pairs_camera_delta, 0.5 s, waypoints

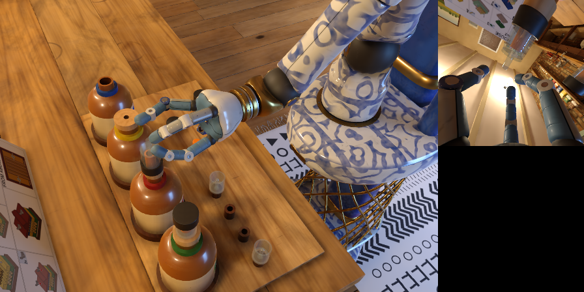R -98 -11 602, -85 38 -37, 53 66 -54, 39, tips 0 -51 147, 14 8 147, -14 8 147. Base. Camera 744, 5 -64 -76

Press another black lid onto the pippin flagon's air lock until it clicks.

position x=-1 y=+10 z=+18 rotation rx=+0.0 ry=+0.2 rz=-0.2 grip=-1 thumb thumb_x=+0 thumb_y=+0 thumb_z=+0 index index_x=+0 index_y=+0 index_z=+0 middle middle_x=+0 middle_y=+0 middle_z=+0
